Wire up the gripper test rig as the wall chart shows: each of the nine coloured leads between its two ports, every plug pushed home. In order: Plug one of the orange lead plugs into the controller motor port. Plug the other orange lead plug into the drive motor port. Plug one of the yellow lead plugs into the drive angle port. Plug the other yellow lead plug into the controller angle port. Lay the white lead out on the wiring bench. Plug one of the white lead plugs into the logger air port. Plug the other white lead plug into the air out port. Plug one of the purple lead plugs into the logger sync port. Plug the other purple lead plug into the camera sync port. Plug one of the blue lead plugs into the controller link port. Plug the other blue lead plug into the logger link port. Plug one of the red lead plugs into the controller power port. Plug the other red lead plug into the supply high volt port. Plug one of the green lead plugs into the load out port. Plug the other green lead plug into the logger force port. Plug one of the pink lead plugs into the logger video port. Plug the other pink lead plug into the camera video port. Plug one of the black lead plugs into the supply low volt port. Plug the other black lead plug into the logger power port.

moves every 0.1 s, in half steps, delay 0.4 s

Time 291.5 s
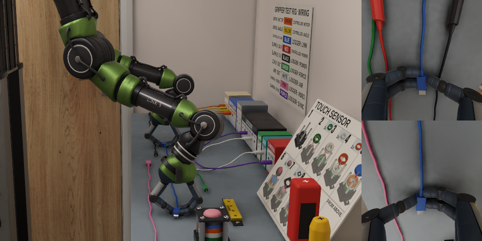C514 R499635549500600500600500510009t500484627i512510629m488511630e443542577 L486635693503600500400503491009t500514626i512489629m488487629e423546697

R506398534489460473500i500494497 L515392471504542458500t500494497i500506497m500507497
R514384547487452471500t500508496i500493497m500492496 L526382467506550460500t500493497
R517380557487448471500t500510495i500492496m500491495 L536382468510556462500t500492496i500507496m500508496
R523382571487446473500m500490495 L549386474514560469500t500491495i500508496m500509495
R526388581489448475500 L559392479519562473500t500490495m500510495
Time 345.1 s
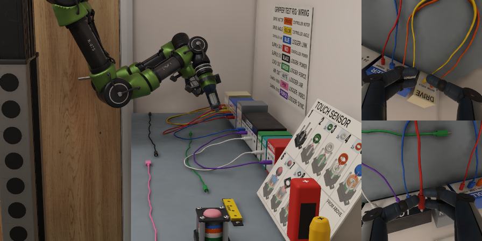C514 R534606716533593518493484598006t500488627i512510631m488511630e443584686 L519606788544590498462520590015t500516629i512485630m488484631e423589776

B499535516
B500523511
hold
hold
hold
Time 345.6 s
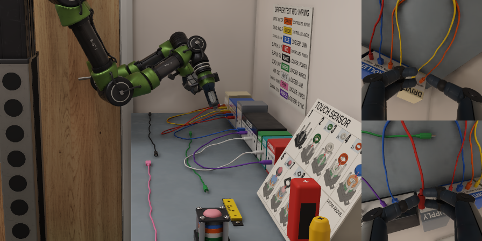C514 R533606731532593519490483598006t500488627i512510631m488511630e443583699 L515606802544590500458520589015t500516629i512485630m488484631e420589788

hold
hold
hold
hold
hold
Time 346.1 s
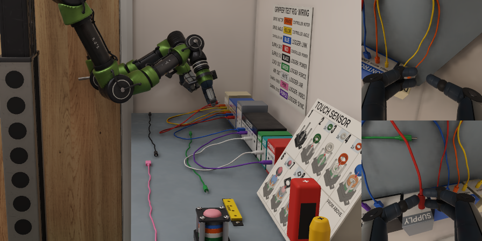C514 R532606739532593520488483598006t500488627i512510631m488511630e442584705 L513606810544590501457520588015t500516629i512485630m488484631e418589794

hold
hold
hold
hold
hold
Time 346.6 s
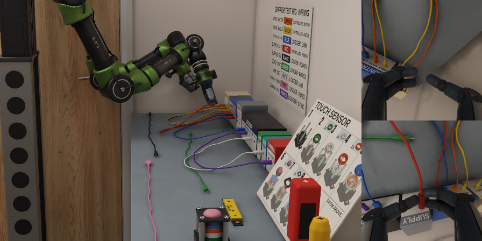C514 R531606741532593519488484598006t500488627i512510631m488511630e443584706 L513606812544590500457521588015t500516629i512485630m488484631e418589794

R502504500499498504500
R506512499499498508500
R516528500495496518500
R526542504494492525500
R536556505491490533500
